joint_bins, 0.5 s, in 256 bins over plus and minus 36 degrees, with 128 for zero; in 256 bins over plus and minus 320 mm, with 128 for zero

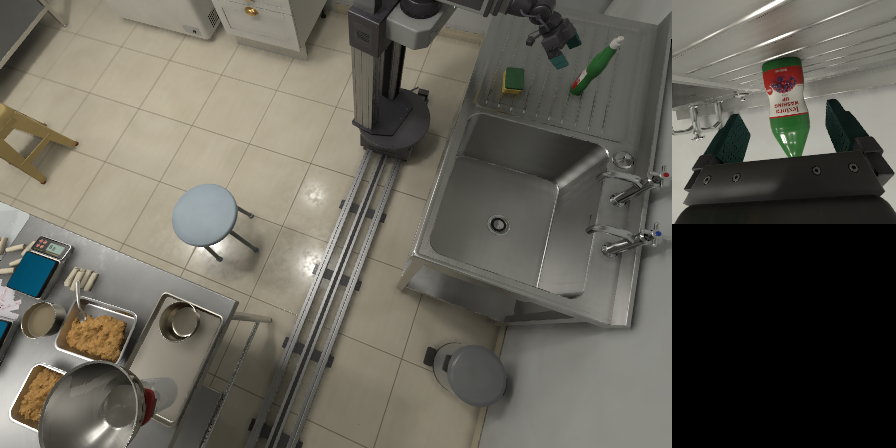R joints -5 7 6 -8 -36 9, 610 38 1004, 81 0 -58, 0 100 0, 94. Torso joints 640. Base. Camera 540 -1135 1997, -24 21 -95, 82 57 -8

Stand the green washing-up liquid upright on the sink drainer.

128 128 128 128 128 128 255 128 128 128 128
